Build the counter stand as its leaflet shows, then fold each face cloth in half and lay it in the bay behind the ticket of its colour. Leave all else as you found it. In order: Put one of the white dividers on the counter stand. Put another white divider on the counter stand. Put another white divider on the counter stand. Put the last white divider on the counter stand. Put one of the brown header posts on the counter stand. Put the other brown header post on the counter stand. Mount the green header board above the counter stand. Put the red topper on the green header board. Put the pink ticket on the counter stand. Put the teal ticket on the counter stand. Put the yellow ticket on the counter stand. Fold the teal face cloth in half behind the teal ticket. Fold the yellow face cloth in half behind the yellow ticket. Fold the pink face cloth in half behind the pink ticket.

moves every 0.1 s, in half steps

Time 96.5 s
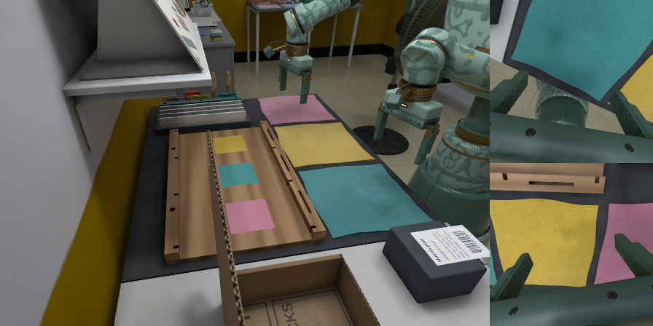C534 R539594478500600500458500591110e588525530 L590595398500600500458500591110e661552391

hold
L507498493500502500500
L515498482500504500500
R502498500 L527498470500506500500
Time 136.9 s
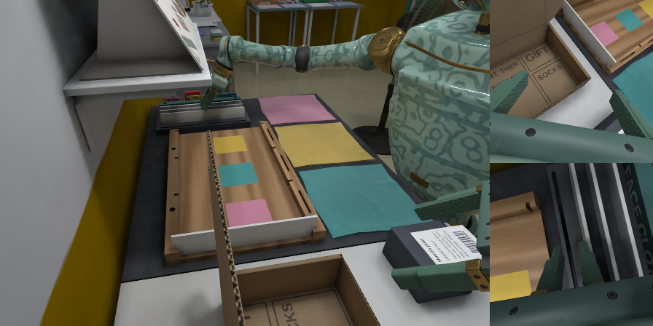C534 R465609495451587492483500599021e555579530 L550570309442571541558500582110e629585299

R491502543
R494502525
R499500508500500502500
hold
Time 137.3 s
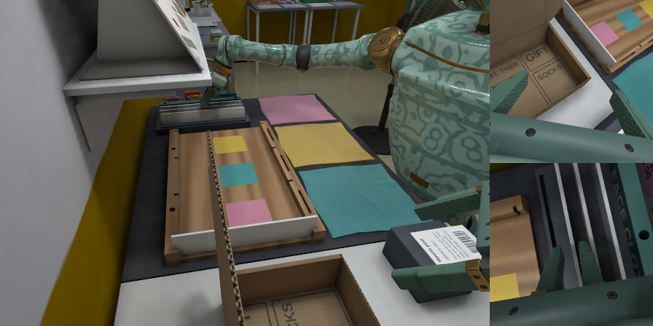C534 R464610499450586492483500599021e556578532 L550570309442571541558500582110e629585299

R502498500
hold
R500506500
R500512498
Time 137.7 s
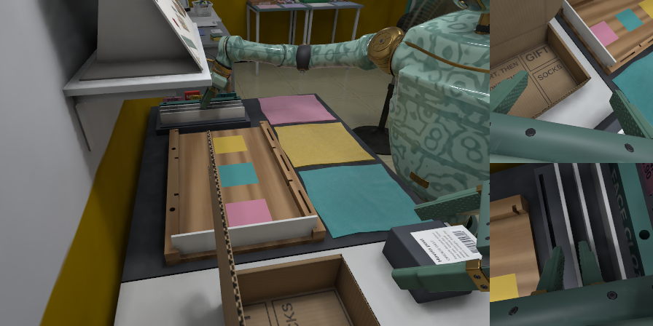C534 R464611499450586492483500599021e556578532 L550570309442571541558500582110e628585299

R498520498
R498526498
R498530498
R496528497
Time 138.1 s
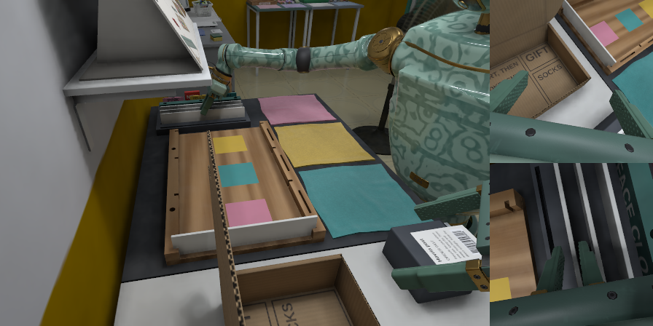C534 R463617499450586492483500599021e556580531 L550570309442571541558500582110e628585299

R497522495498500500500
R500514498
R502506500
hold
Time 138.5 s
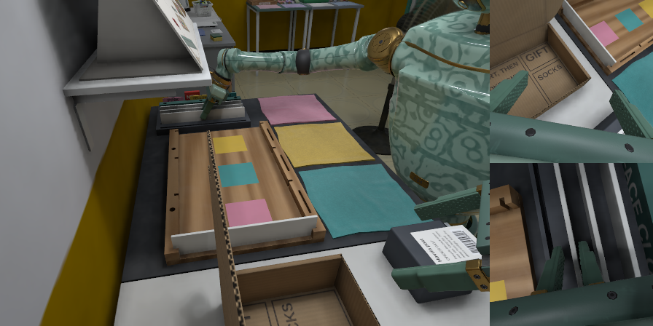C534 R463620498451586491483500599021e556582530 L550570309442571541558500582110e628585299

hold
R500498500500500500479
hold
hold
hold
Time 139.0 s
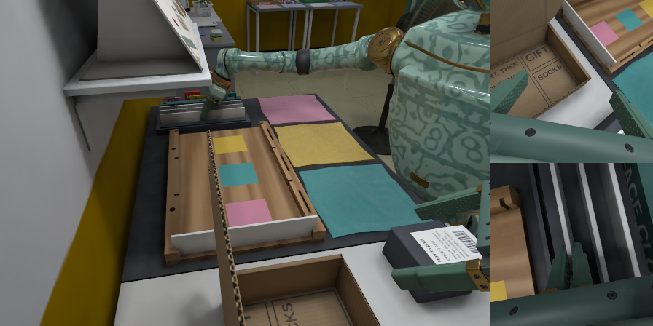C534 R463620498451586491483500599005e556582530 L550570309442571541558500582110e628585299

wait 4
R502496500
R502492500
R502484500
R502480500
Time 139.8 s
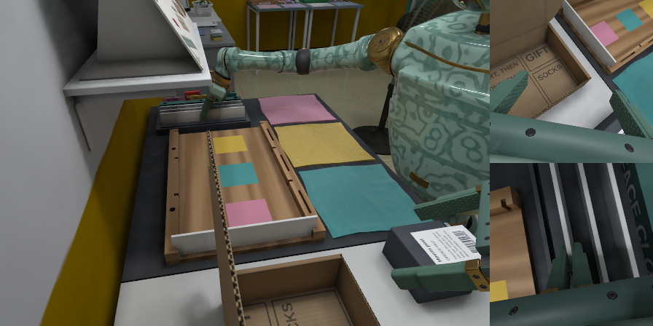C534 R463618498451587491483500599005e556581530 L550570309442571541558500582110e629585299

R502480500
R502478500
R502476500
R502476500
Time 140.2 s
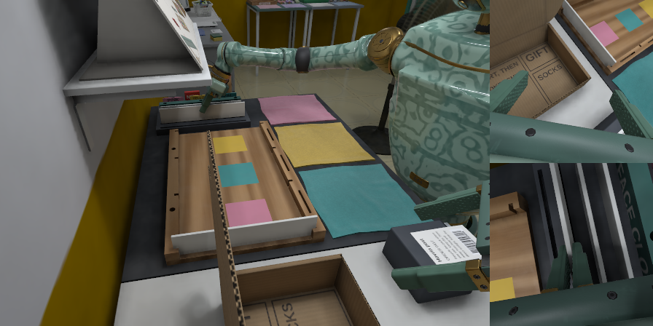C534 R463614498451587491483500599005e556580531 L550570309442571541558500582110e629585299

R500478500
R500480500
R500484500
R500488498
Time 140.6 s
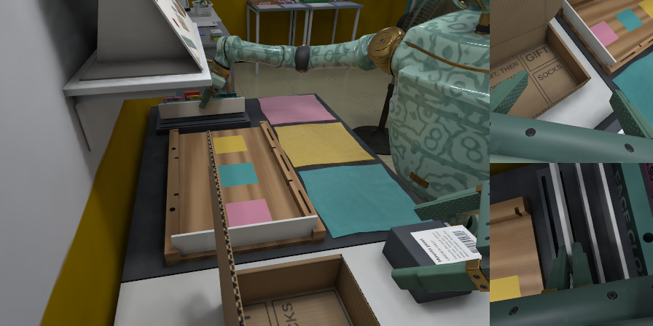C534 R463610498451587491483501599005e555579530 L550570309442571541558500582110e628585299

R506492489
R510496477
R512496463
R516496452
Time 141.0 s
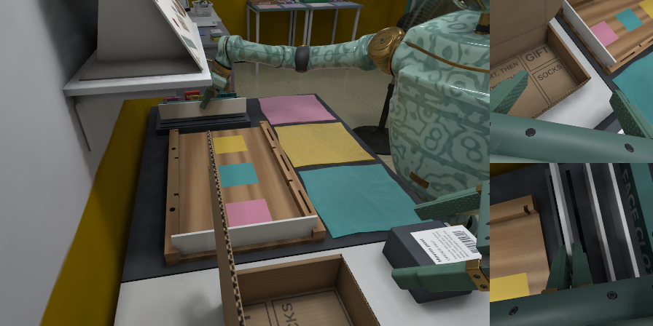C534 R464609493451586491483500599005e554579529 L550570309442571541558500582110e628585299

R519496444
R519496440
R522496439
R520496438
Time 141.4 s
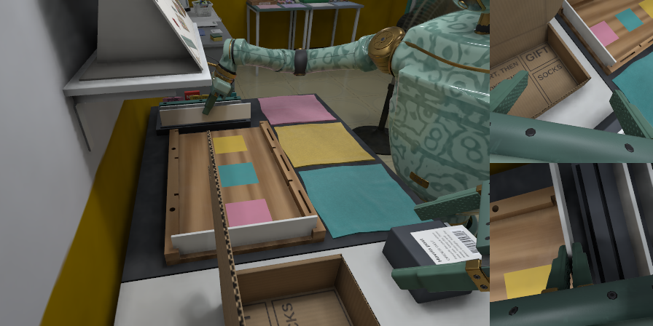C534 R468608480450586491483500599005e552581526 L550570309442571541558500582110e628585299

R520498438
R520496438
R522498439
R522498439
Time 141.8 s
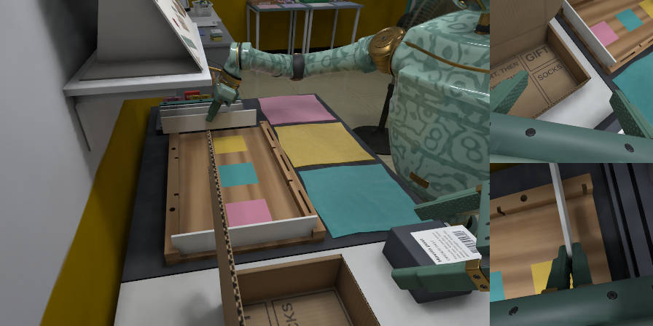C534 R472608466451586491483500599005e548584520 L550570309442571541558500582110e628585299

R520498438
R520496438
R522498439
R522498439
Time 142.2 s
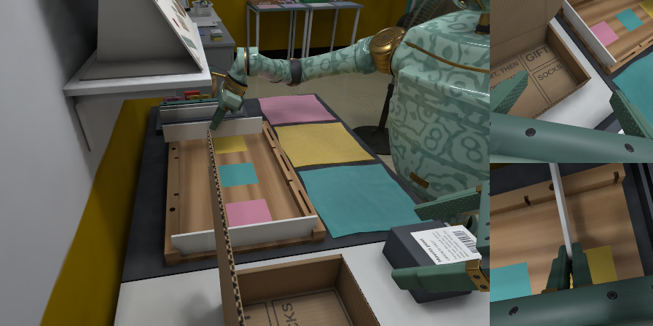C534 R477608452451587491483500599005e544586512 L550570309442571541558500582110e628585299

R520498438
R520498438
R520498438
R521500441
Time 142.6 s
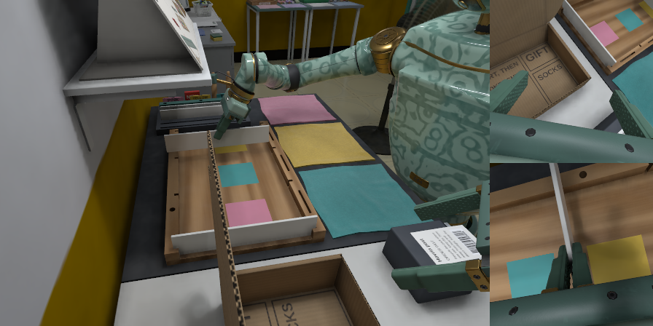C534 R481608438451586491483500599005e540588502 L550570309442571541558500582110e628585299

R521500441
R520500438e488510446
R520500438500500500500
R521502441
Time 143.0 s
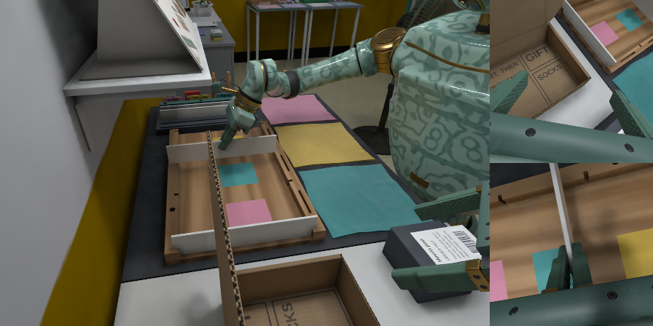C534 R485609425451587491483500599005e537589491 L550570309442571541558500582110e629585299

R521502441
R520502438
R520502438
R521502441
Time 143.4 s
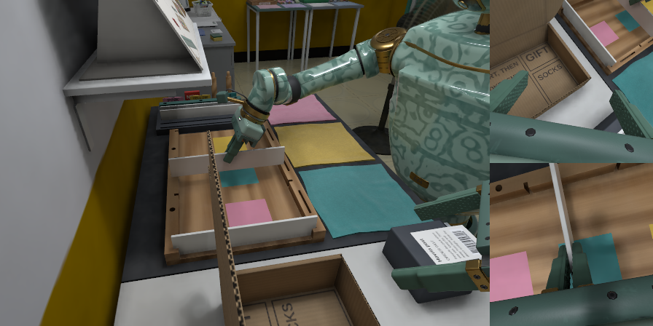C534 R489610411451587492483500599005e535590479 L550570309442571541558500582110e628585299

R521502443
R518500448
R514500460
R510500473
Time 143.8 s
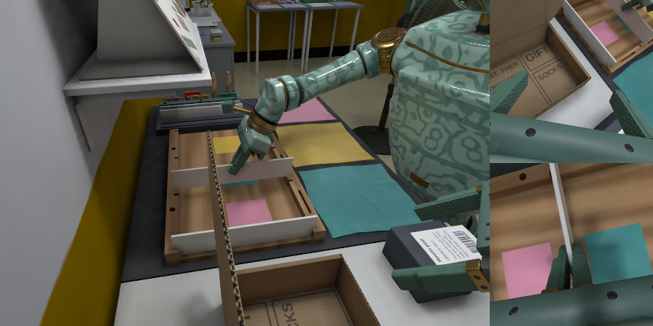C534 R492611399451587492483500599005e536589470 L550570309442571541558500582110e628585299

R506500487
R503498496
hold
hold
hold
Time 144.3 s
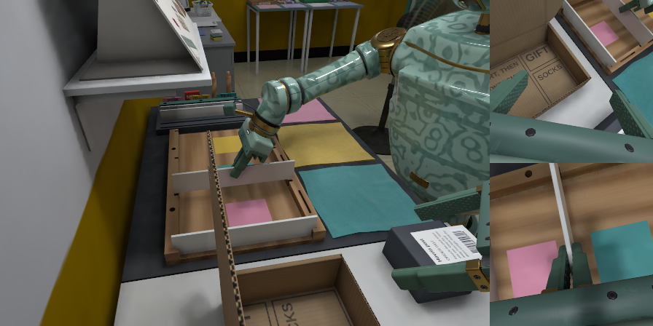C534 R493611398451587491483500599005e536589468 L550570309442571541558500582110e629585299

R498502500
hold
R500502500
R502502500
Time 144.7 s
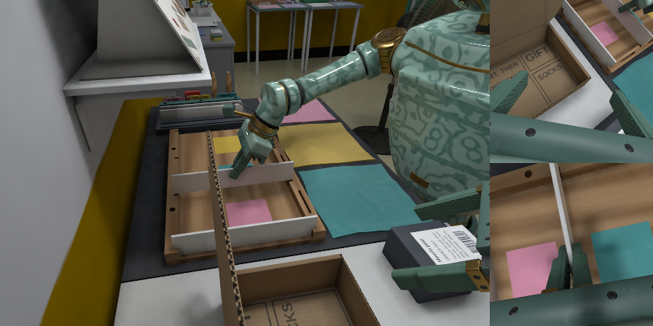C534 R493611397451587491483500599005e536590468 L550570309442571541558500582110e629585299

R502504500
R502504500
R502502502
R500504502
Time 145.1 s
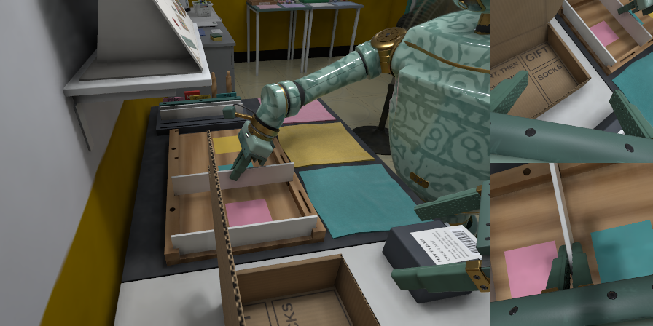C534 R493613398451587491483500599005e536590468 L550570309442571541558500582110e629585299

R500506500
R502506500
R502506500
R502506500
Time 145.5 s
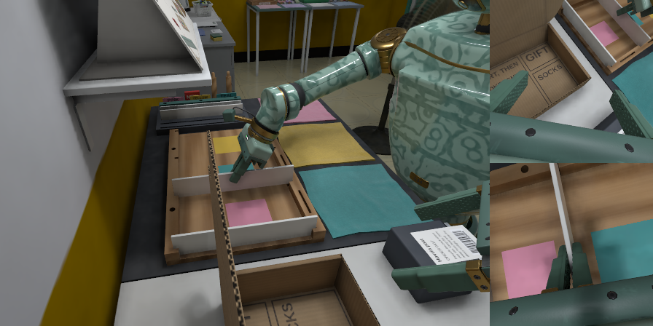C534 R493615398451587491483500599005e536591468 L550570309442571541558500582110e629585299

R502506500
R502506500
R500508502
R500508502
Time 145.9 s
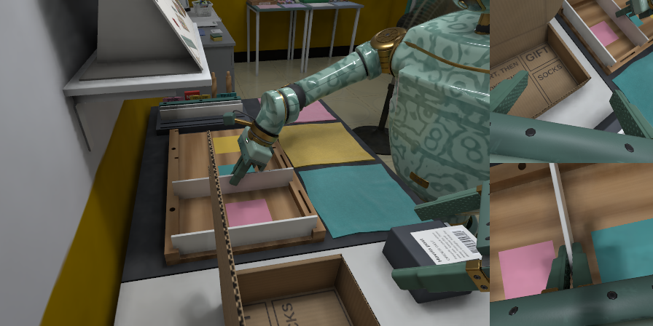C534 R492617398451587491483500599005e537592469 L550570309442571541558500582110e629585299

R502504500
R502502500
R502502500
R502502500
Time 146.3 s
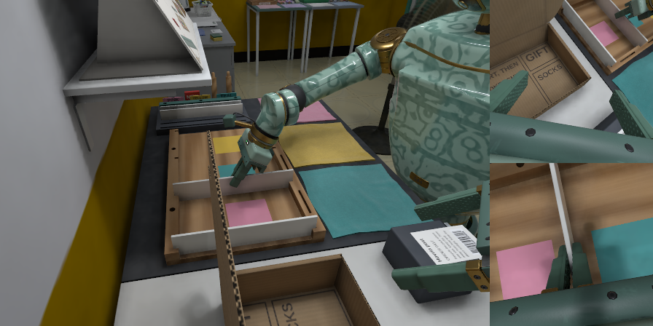C534 R493618398451587491483500599005e537593469 L550570309442571541558500582110e629585299

R502502500
R500502500
R500504500
R500506500
R500508500
R502510502
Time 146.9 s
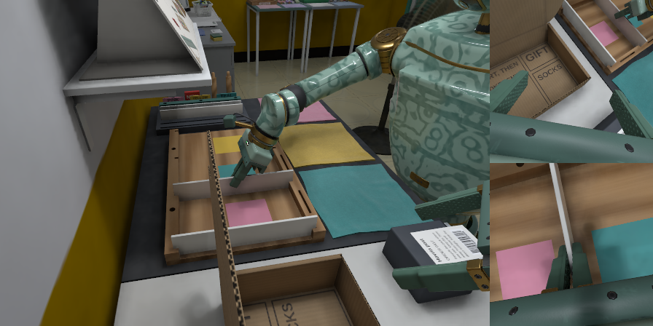C534 R493618398451586491483500599005e537593469 L550570309442571541558500582110e628585299

R500500500
hold
hold
hold
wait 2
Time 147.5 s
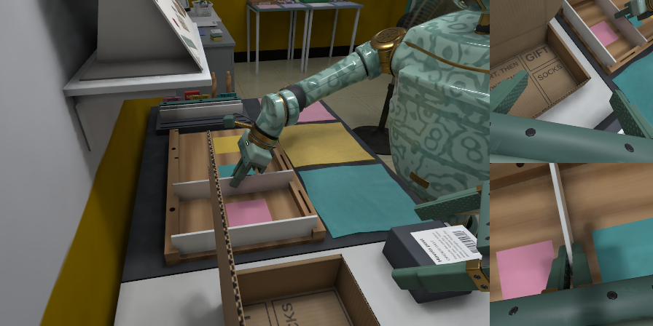C534 R493618397451586491483500599005e537593469 L550570309442571541558500582110e628585299

R502500502500500500515
hold
hold
hold
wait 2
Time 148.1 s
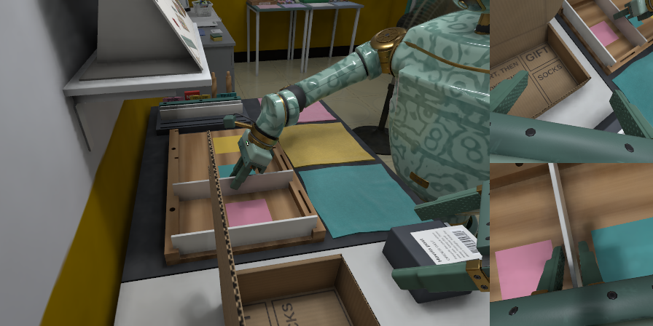C534 R493618398451587491483500599020e537593469 L550570309442571541558500582110e629585299

R502482498
R502464498
R504452501
R503450509
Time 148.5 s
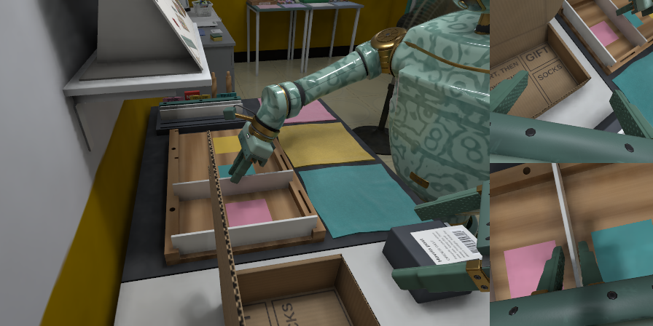C534 R493611397451586491483500599020e536590468 L550570309442571541558500582110e629585299

R495458536
R484470562
R480484576
R481494574
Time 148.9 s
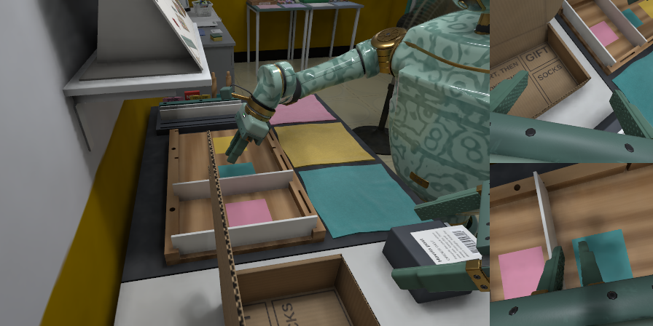C534 R490605409450586491483500599020e534587477 L550570309442571541558500582110e628585299

R481498572
R481500572
R479500574
R479500574
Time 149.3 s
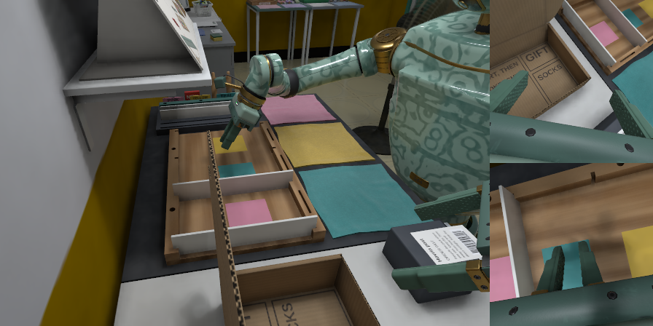C534 R486605425451586491483500599020e536587491 L550570309442571541558500582110e629585299

R479500574
R481500574e518502551
R478500576
R478500576
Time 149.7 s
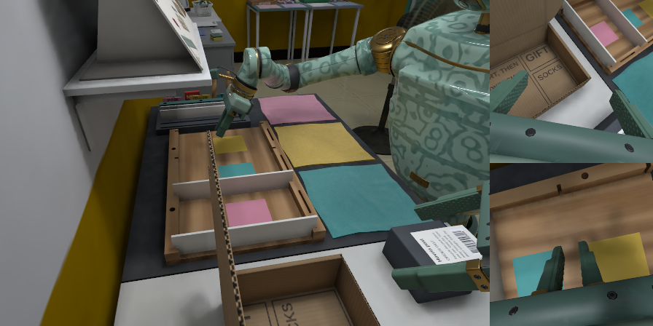C534 R481605441451586491483500599020e540587504 L550570309442571541558500582110e629585299

R479500574
R479500574
R478500576
R481500574
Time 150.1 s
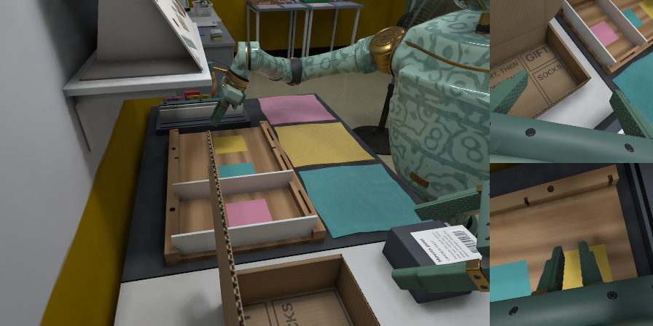C534 R476605458451586491483500599020e545585515 L550570309442571541558500582110e629585299

R481502574
R479502574
R478500576
R481500574
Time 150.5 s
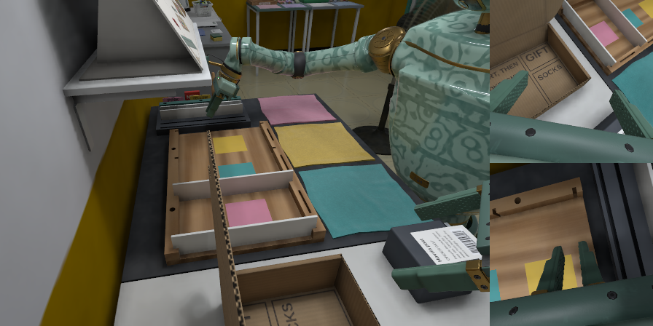C534 R471606475451587491483500599020e550582524 L550570309442571541558500582110e629585299

R481502574
R479502574
R481502572e513494518
R483502572502500498500
